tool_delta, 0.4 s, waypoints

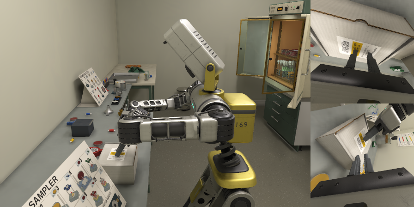R -178 552 1227, -25 42 -87, -11 -91 -40, 13. L -177 576 1090, -50 87 0, -1 0 -100, 30. Base. Camera 687, 0 30 95, 100 1 0

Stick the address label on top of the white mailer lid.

R492515461501501500500 L500466500499500501500 B500500500
